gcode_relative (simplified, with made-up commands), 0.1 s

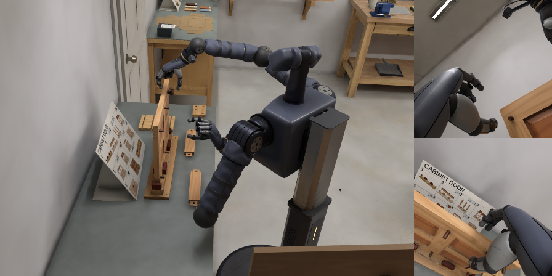R 597 161 407, 0 10 -100, 66 75 7, 60, tips 15 9 125, 24 84 125, 6 84 125, -10 41 62, -22 40 57. L 344 251 350, 69 72 1, 1 1 -100, 39, tips 15 -9 124, 15 -84 126, 7 -44 74, -10 -40 66, -22 -39 59. Base. Camera -714 1173 1268, 59 -57 -56, -67 -74 5

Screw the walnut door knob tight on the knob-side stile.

T1 G91 G1 X-4.5 Y-12.8 Z7.4 A0.1 B0.0 C-0.6 S60.2
T1 M100 (ring) 0.1 0.0 1.2
T2 G91 G1 X0.0 Y0.0 Z0.0 A0.0 B0.0 C0.0 S39.0
